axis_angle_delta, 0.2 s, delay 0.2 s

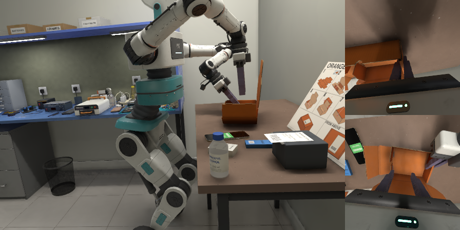R 446 -51 137, 7 2 -100, -1 100 2, 60. L 425 82 38, 61 1 -79, -1 100 0, 8. Base. Camera 492 -1135 303, -32 92 -23, 95 31 -8

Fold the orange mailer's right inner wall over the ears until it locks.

right position: -0.3 -9.6 0.7; rotation: 0.97 -0.22 -0.05 8.0
left position: 0.0 0.0 0.0; rotation: -0.80 -0.48 0.36 0.1; gripper: 0.0
base: 0.0 0.0 0.0
